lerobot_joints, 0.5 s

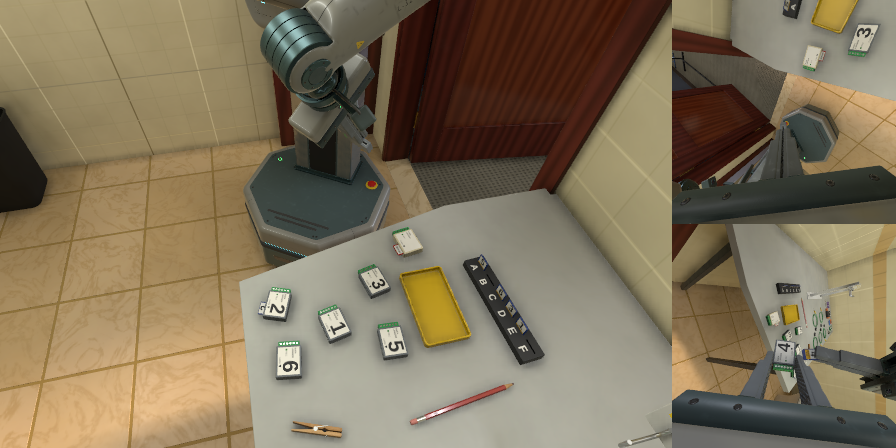R joints 107 -19 -105 120 -141 88 -133, 443 282 151, 72 44 -54, 59 1 80, 39. L joints -54 146 43 93 136 -98 107, 503 308 194, -55 12 -83, 76 -33 -56, 1. Torso joints 612. Camera 1046 474 654, -58 -22 -78, -36 93 1
{"right_j1.pos": 106.9, "right_j2.pos": -19.2, "right_j3.pos": -105.0, "right_j4.pos": 119.9, "right_j5.pos": -140.7, "right_j6.pos": 87.7, "right_j7.pos": -133.4, "right_grip.pos": 31, "left_j1.pos": -53.8, "left_j2.pos": 146.1, "left_j3.pos": 43.3, "left_j4.pos": 93.1, "left_j5.pos": 136.0, "left_j6.pos": -97.7, "left_j7.pos": 107.2, "left_grip.pos": 1, "t1.pos": 612.4}

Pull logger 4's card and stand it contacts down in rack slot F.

{"right_j1.pos": 105.2, "right_j2.pos": -18.2, "right_j3.pos": -105.0, "right_j4.pos": 118.3, "right_j5.pos": -141.1, "right_j6.pos": 87.2, "right_j7.pos": -131.5, "right_grip.pos": 20, "left_j1.pos": -53.7, "left_j2.pos": 144.8, "left_j3.pos": 42.9, "left_j4.pos": 92.5, "left_j5.pos": 132.4, "left_j6.pos": -97.3, "left_j7.pos": 104.1, "left_grip.pos": 0, "t1.pos": 612.4}
